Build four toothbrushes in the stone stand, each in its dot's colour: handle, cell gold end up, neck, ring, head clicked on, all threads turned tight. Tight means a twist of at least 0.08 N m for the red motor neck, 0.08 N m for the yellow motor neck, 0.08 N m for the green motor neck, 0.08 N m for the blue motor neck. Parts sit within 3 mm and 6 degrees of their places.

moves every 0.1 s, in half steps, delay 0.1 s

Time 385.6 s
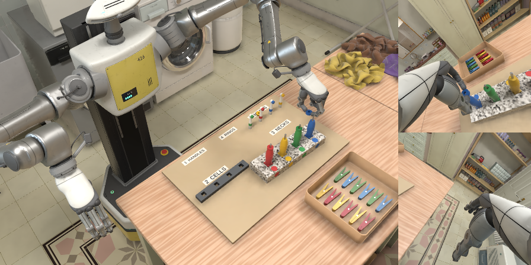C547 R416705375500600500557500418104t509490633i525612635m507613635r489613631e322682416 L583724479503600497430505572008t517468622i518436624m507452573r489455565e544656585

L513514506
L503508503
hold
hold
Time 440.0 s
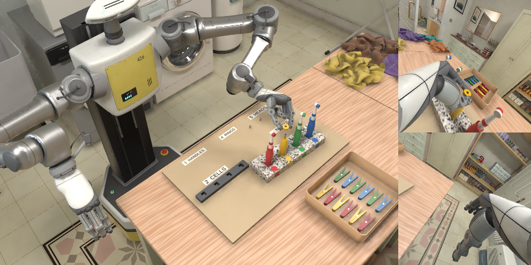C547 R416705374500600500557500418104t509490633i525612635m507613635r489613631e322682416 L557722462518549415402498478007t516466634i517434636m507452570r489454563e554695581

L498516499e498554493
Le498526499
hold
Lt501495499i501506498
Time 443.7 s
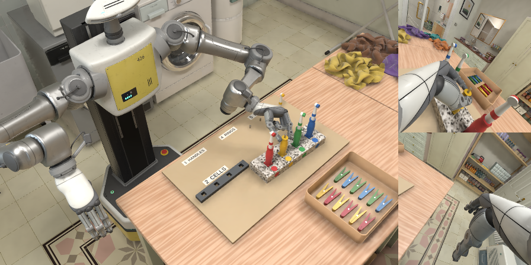C547 R416705375500600500557500418104t509490633i525612635m507613635r489613631e322682416 L557734461524546415404501473008t516467634i517432636m507453573r489455565e548733576

L500498503498502499500t500501500i500499500e493520502
L500498503498504499500t500503500i500497500e492520501
L500492503t499507500i499493500m500500502r500501502e493516499
L500480503t499505500m500501503r500501504
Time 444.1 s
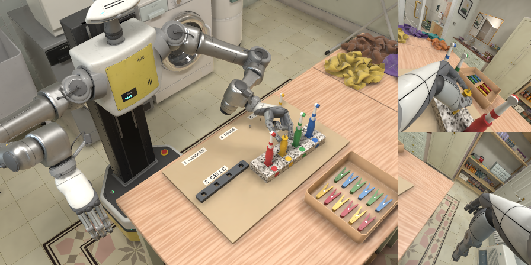C547 R416705375500600500557500418104t509490633i525612635m507613635r489613631e322683416 L557733461522546414403501476012t515469634i517430636m507453573r489455565e546737577

L500462503500500500500m500500505r500501505
L499434504i500500499m500501503r500500504
L500416510503500500500m500500502e518450484
L504412527510500503500m500499502e522434495
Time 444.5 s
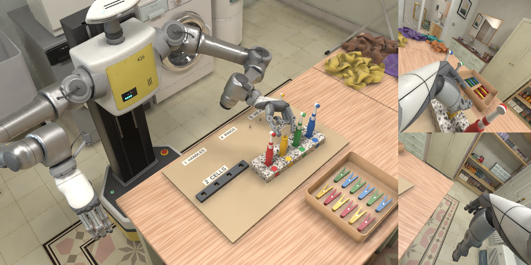C547 R416705374500600500557500418104t509490633i525612635m507613635r489613631e322682416 L557724461522546414403501476017t515473634i516425636m507454578r489456570e547735575

L508424548519500505500r500500501e519432508
L510458567528500507500e516438531
L512492580535500508500e514434553
L514516584538498510500e509440559
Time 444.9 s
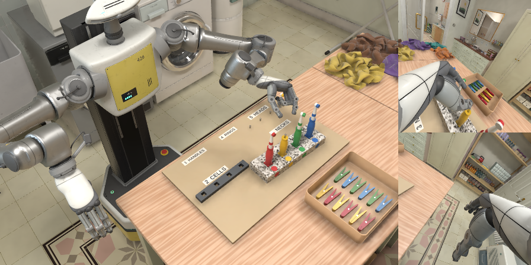C547 R416705375500600500557500418104t509490633i525612635m507613635r489613631e322683416 L559713471520559422403501476018t515474634i516426635m507453580r489456571e551722578

L515524587538498510500e503450559
L513530585538500510500
L514530584540500512500
L516528582540500512500
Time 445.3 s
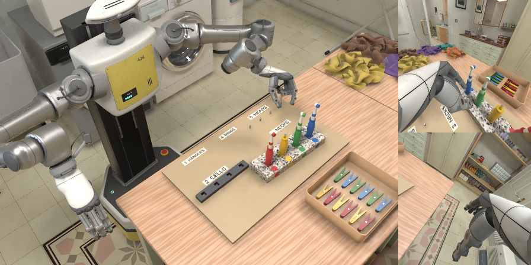C547 R416705375500600500557500418104t509490633i525612635m507613635r489613631e322683416 L561719490516579441403501476018t515474634i516426635m507453580r489456571e552711591

L514530584538500510500e492450551
L514532584538500510500e490438556
L514530584538498510500e489446548
L514530584538498510500
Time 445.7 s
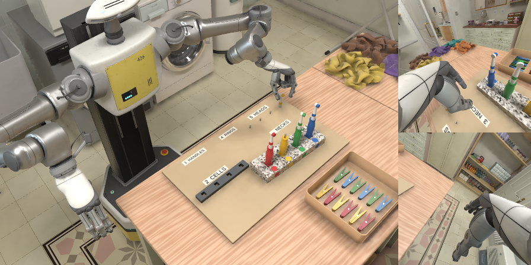C547 R416705375500600500557500418104t509490633i525612635m507613635r489613631e322682416 L564726508509593465403500476018t515474634i516426635m507453580r489456571e550701603

L514532581538500510500e488470531
L514536578538500510500e489472530
L513536573534500509500
L510534552523498506500
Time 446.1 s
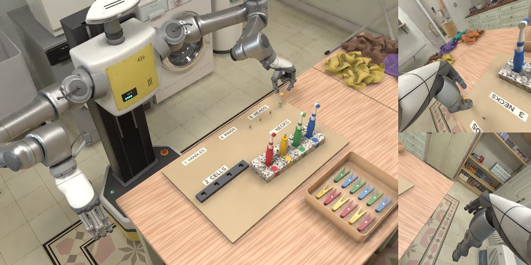C547 R416705375500600500557500418104t509490633i525612635m507613635r489613631e322683416 L567734525502600491403500475018t515474634i516426635m507453580r489456571e547694612

L504530529513500503500
L500518513507500501500
hold
hold
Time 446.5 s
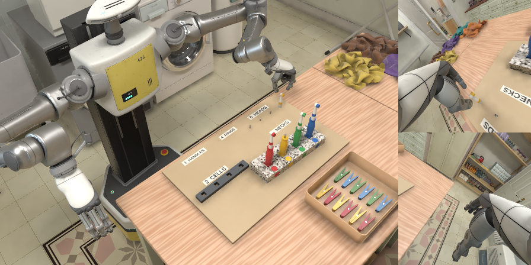C547 R416705375500600500557500418104t509490633i525612635m507613635r489613631e322683416 L568739531500600500403500475018t515474634i516426635m507453580r489456571e546694614

hold
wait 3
L497498500
hold
hold
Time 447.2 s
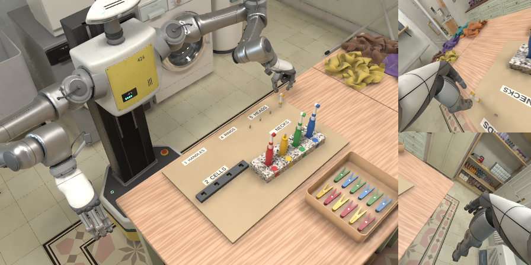C547 R416705375500600500557500418104t509490633i525612635m507613635r489613631e322683416 L568739531500600500403500475018t515474634i516426635m507453580r489456571e547694614

hold
L502508501
L502518501
L499532502
L499540502
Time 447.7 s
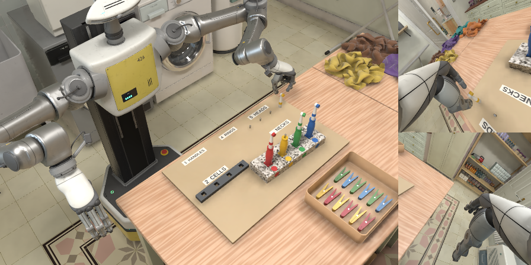C547 R416705375500600500557500418104t509490633i525612635m507613635r489613631e322683416 L568742531500600500403500475018t515474634i516426635m507453580r489456571e547695614

L499542502
L500536503
L497528503
L499518502
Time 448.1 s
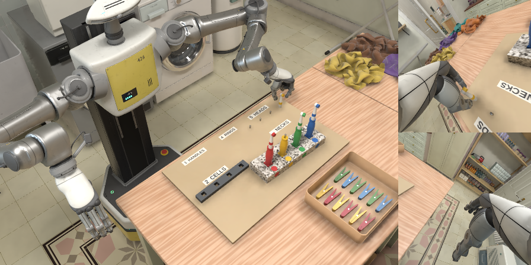C547 R416705375500600500557500418104t509490633i525612635m507613635r489613631e322683416 L568750531500600500403500475018t515474634i516426635m507453580r489456571e547699614

L499508502
hold
hold
hold
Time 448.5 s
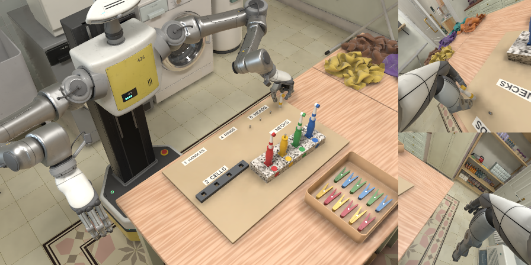C547 R416705375500600500557500418104t509490633i525612635m507613635r489613631e322683416 L568752531500600500403500475018t515474634i516426635m507453580r489456571e547701614

hold
hold
hold
Lt500499500
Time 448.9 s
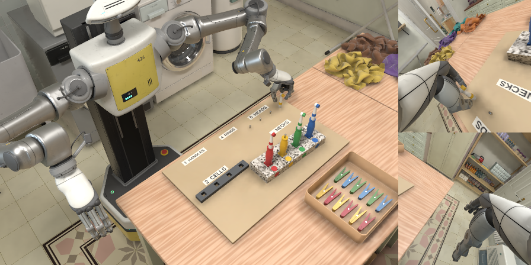C547 R416705375500600500557500418104t509490633i525612635m507613635r489613631e322683416 L568752531500600500403500475018t515474634i516426635m507453580r489456571e547701614

Lt501495500i500503500
L499498502500502500500t501494500i500504500
Lt501495500i500504500
L499498502500502500500t501495500i500504500
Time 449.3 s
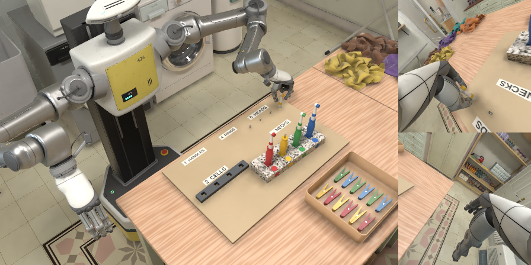C547 R416705375500600500557500418104t509490633i525612635m507613635r489613631e322683416 L568752531500600500403500476012t515469634i517428635m507453580r489456571e547701614

L499500502498502499500t501496500i500504500
L500500503498504499500t501496500i500505500
Lt501496500i500505500
L499498502500502500500t501496500i501505500
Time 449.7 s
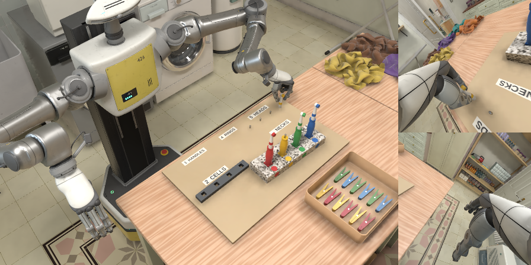C547 R416705375500600500557500418104t509490633i525612635m507613635r489613631e322683416 L568752531500600500403500478004t516464634i517434635m507453580r489456571e547700615

L499498502500502500500t501496500i501505500
Lt500498500
L499498502500502500500t501490497i501510497m500500499r500500499
L499496502500504500500t502480492i503519492m500500496r500500497
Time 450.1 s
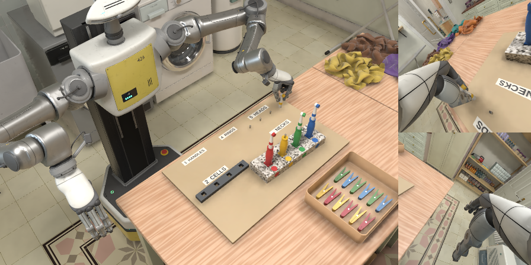C547 R416705375500600500557500418104t509490633i525612635m507613635r489613631e322683416 L568752531500600500402500479000t516461635i517437636m507453580r489456571e546700615

L500484500t503472487i505526487
L499466494t503473488m500500497r500500497
L494448472500504500500t503473488i505527487m500500497r500500497
L490436446500508500500t503473489m500500497r500500497e520490441
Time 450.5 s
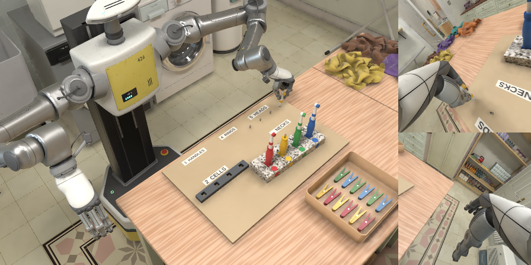C547 R416705375500600500557500418104t509490633i525612635m507613635r489613631e322683416 L568747529500600500402500480000t517459634i517438635m507452576r489456568e546699615

L486436422500512500500t503473488m500500497r500500497e525474425
L485438408500514500500t503473488m500500497r500499497e522450412
L483438404500516497500t503473488m500500497r500499497e516438410
L485438405500516497500t503473488m500500497r500499497e509436412
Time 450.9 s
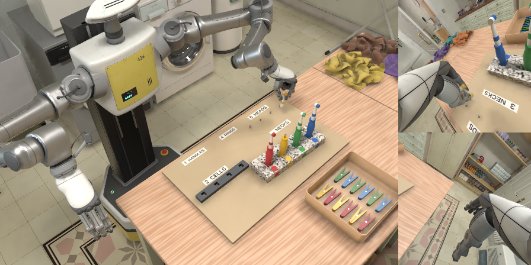C547 R416705375500600500557500418104t509490633i525612635m507613635r489613631e322682416 L565735512500600500401500489000t517459634i518438635m507452572r489456564e551693601

L485438405498516499500t503473488m500500497e504440413
L485438405498516499500t503473488m500499498r500499498e499446412
L483438406498516499500t503473488m500499498e497460412
L485440405498514499500t503473488r499499499e491456416
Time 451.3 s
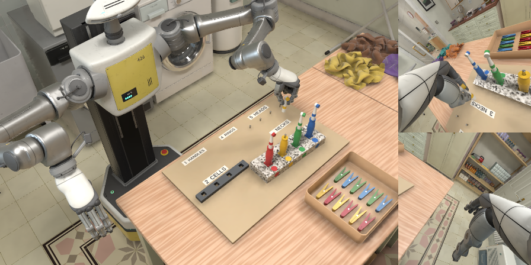C547 R416705375500600500557500418104t509490633i525612635m507613635r489613631e322683416 L562722492502600501400502501000t517459634i518438635m507452568r489455561e552680583

L486440406497514497500t503473488e486456416
L486444406497516497500t503473488r500499500
L485472408498516499500t503473488
L485502413498514499500t503473488
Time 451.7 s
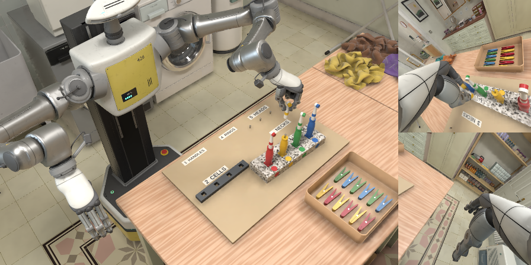C547 R416705374500600500557500418104t509490633i525612635m507613635r489613631e322683416 L559710472502600500401502511000t517459634i518438635m507451567r489453560e549672565

L491520436498510499500t503473488
L495522462497506497500t503473488
L499518489497504497500t503473488
L499510502t503473488
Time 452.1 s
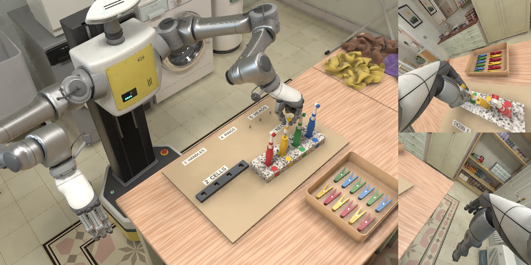C547 R416705374500600500557500418104t509490633i525612635m507613635r489613631e322683416 L557714459503600500402503518000t517459634i518438635m507451567r489453560e547674553

Lt504473488
L500502503t504473488
Lt504473488
Lt504473488
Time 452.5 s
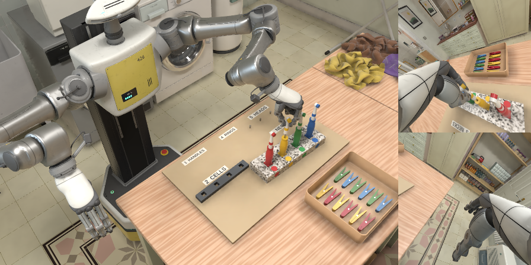C547 R416705375500600500557500418104t509490633i525612635m507613635r489613631e322682416 L557715459504600499402504518000t517459634i518438635m507451567r489453560e548675553

Lt504473488
Lt504473488
L501498506t504473488
L501498506t504473488
Lt504473488
Lt504473488
Lt504473488
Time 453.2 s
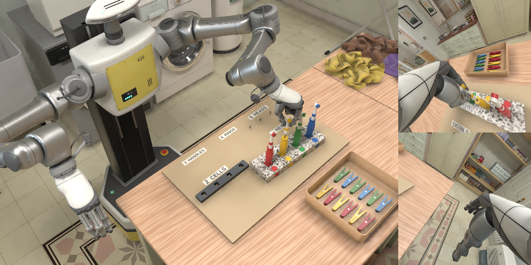C547 R416705374500600500557500418104t509490633i525612635m507613635r489613631e322682416 L558715459504600499402504518000t517459634i518438635m507451567r489453560e548675553

hold
L499500504499500502500
L501502506495500503500
L502504507493498502500
L501504506494496501500
L500502503497490500500
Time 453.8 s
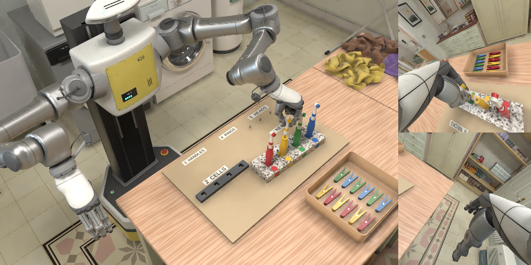C547 R416705375500600500557500418104t509490633i525612635m507613635r489613631e322683416 L558716460502600496402503517000t517459634i518438635m507451567r489453560e548676555

L499502502500480500500
L499502502500470500500e488488467
L497502503500468500500e484472469
L499502504500468500500e482470468
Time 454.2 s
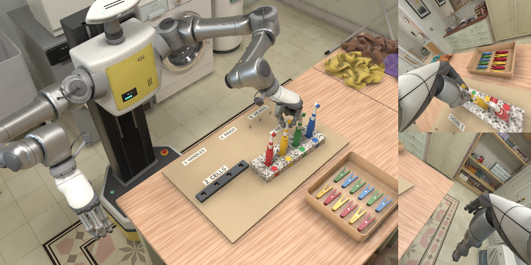C547 R416705374500600500557500418104t509490633i525612635m507613635r489613631e322683416 L557717460503600496400503502000t517459634i518438635m507451567r489453560e547675551

L499502504500468500500e481470466
L500502503500472500500e481472469
L500502503500480500500e485478477
L500504503500490500500
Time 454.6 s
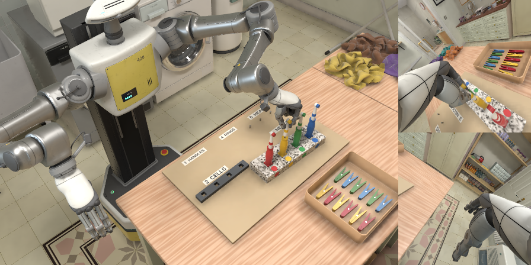C547 R416705374500600500557500418104t509490633i525612635m507613635r489613631e322682416 L557718460504600496402503480000t517459634i518438635m507451567r489453560e544668546

L500506503e492488491
L500506503e494490492
Le497496495
L500506503500500500500
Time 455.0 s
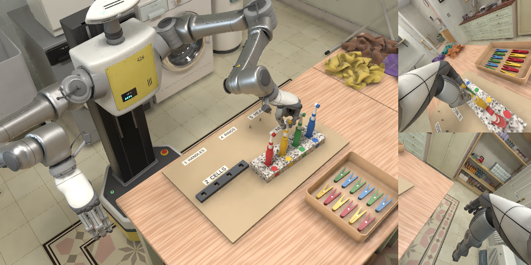C547 R416705375500600500557500418104t509490633i525612635m507613635r489613631e322683416 L557718460504600497403503478000t517459634i518438635m507451567r489453560e542665545

L500506503
hold
Lt506469485i506531484
L499508504503500500500t506467484i506532483
L499510504t506467484
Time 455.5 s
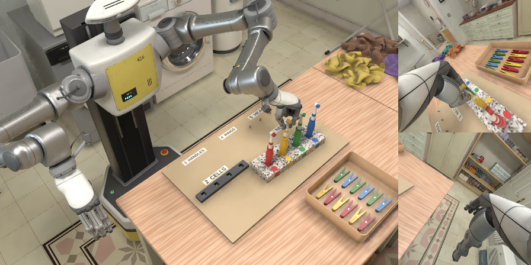C547 R416705375500600500557500418104t509490633i525612635m507613635r489613631e322683416 L557718460504600497403503477000t517459634i518438635m507451567r489453560e542665545

L500514503t506467484
L500518503t506467484
L500520503t506467484
L500518503
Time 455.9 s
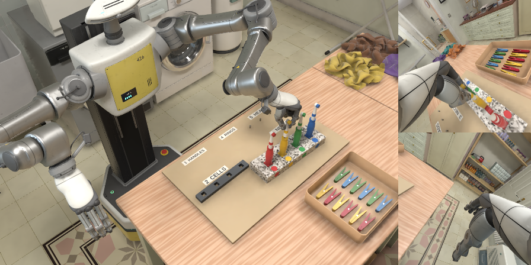C547 R416705375500600500557500418104t509490633i525612635m507613635r489613631e322683416 L557719460505600498403504477000t517459634i517438635m507451567r489453560e542666544

L500520503
L500524503
L500528503
L502530501t504467484i507533483
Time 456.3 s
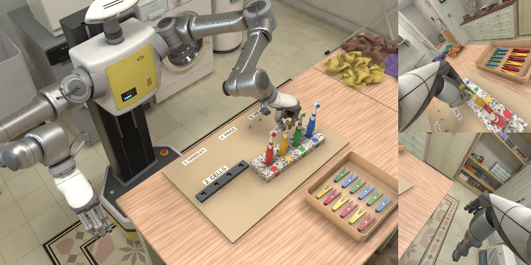C547 R416705375500600500557500418104t509490633i525612635m507613635r489613631e322683416 L557720460505600497403504477000t517459634i517438635m507451567r489453560e542666544

L503530503t504468484
L503532503t504468484
Lt504468484
Lt504468484
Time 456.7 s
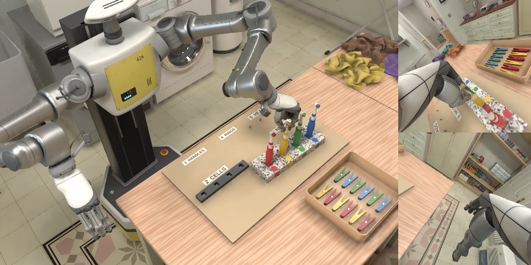C547 R416705375500600500557500418104t509490633i525612635m507613635r489613631e322683416 L557721460505600497403504477000t517458633i517438635m507451567r489453560e543667544

Lt504468485
Lt504468485
L502518504t502483493i503518493
L500506503502502504500t500500499i500501500
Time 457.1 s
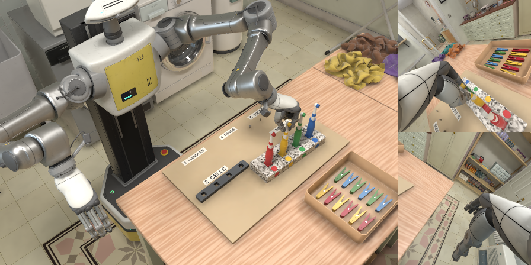C547 R416705375500600500557500418104t509490633i525612635m507613635r489613631e322683416 L557721460505600497403504477000t517458633i517438635m507451567r489453560e543667544

L500500503500504503500t500501500i500499500
L502498504
L501496506500504500500t500499500i500499500
L498496506t500500499
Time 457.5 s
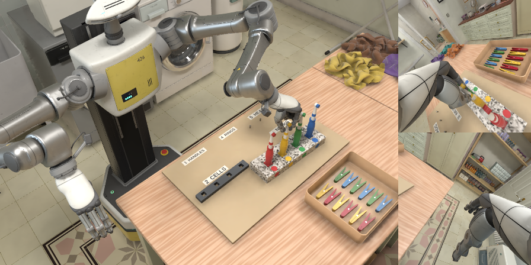C547 R416705374500600500557500418104t509490633i525612635m507613635r489613631e322683416 L558721460504600497402503479001t517461634i517436636m507451567r489453560e543667545

Lt499504500i499496500m500500501
L499498502500502500500t498510500i499491499m500500502r500502505
L500496503500504500500t498513501i499489500m500502508
L500494503t498512500i500489500m500501505r500501506
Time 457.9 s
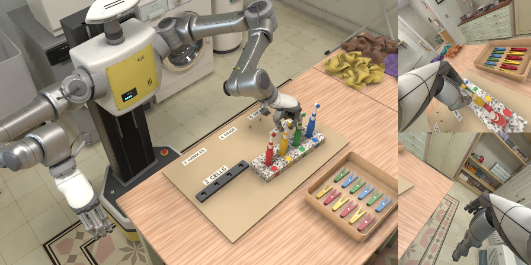C547 R416705374500600500557500418104t509490633i525612635m507613635r489613631e322683416 L557721460504600498402503480011t516468634i516429635m507451569r489455563e543667545

L499486504t498511500i500490500m499501507r500501506
L499472504m499500506r500501505
L501450506500502500500i500497500r500501504
L504426508500504500500m500500503e484452507
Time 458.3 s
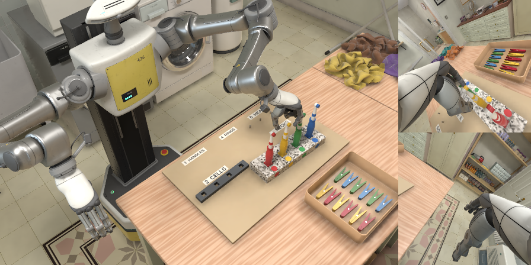C547 R416705374500600500557500418104t509490633i525612635m507613635r489613631e322683416 L557717460504600498402503481028t514480634i516418635m506453578r489456570e543665546

L510414526500510500500e483434533
L520416555502522501500e497446570
L531428579502532504500e512472600
L539440588502536504500e514488609
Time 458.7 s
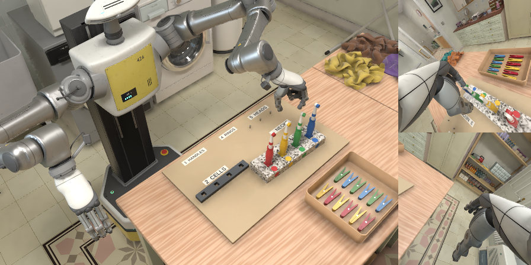C547 R416705374500600500557500418104t509490633i525612635m507613635r489613631e322682416 L560700467503600498400503493029t513481634i516417635m507453580r489456571e541654554

L537452587502538504500e511496607
L536468583503538503500e511510604
L529480572502532501500e510520586
L523492555502522501500
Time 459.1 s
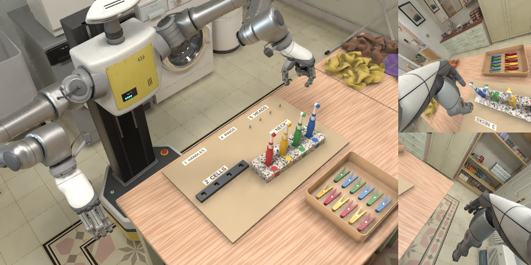C547 R416705375500600500557500418104t509490633i525612635m507613635r489613631e322683416 L568692484501600499402501520029t513481634i516417635m507453580r489456571e543653577

L513498534502514501500
hold
hold
hold
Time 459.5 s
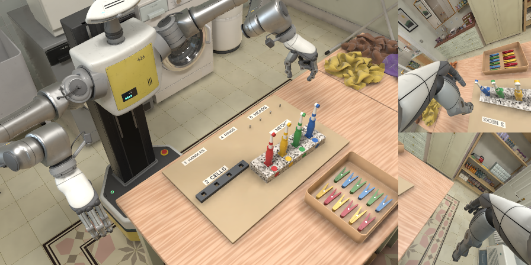C547 R416705375500600500557500418104t509490633i525612635m507613635r489613631e322683416 L570691490500600500404500528029t513481634i516417635m507453580r489456571e544656587

hold
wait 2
L499498502
hold
hold
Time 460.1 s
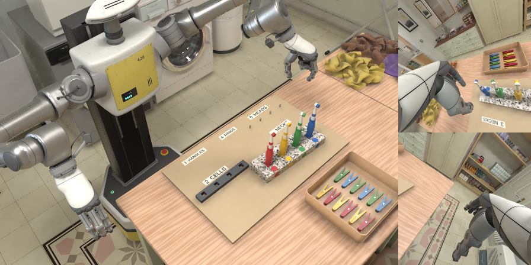C547 R416705375500600500557500418104t509490633i525612635m507613635r489613631e322683416 L570691490500600500404500528029t513481634i516417635m507453580r489456571e544656587

hold
hold
hold
hold
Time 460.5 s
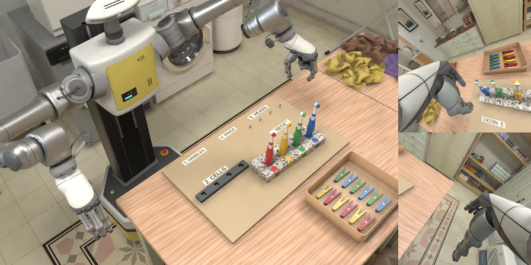C547 R416705375500600500557500418104t509490633i525612635m507613635r489613631e322683416 L570691490500600500404500528029t513481634i516417635m507453580r489456571e544656586

hold
hold
hold
hold
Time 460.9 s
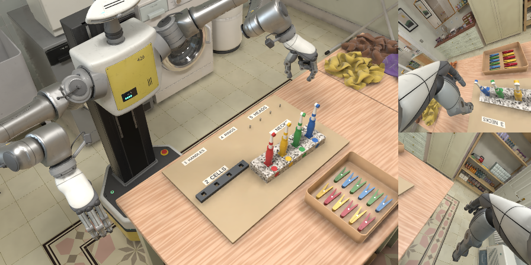C547 R416705375500600500557500418104t509490633i525612635m507613635r489613631e322683416 L570691490500600500404500528029t513481634i516417635m507453580r489456571e544656586

done
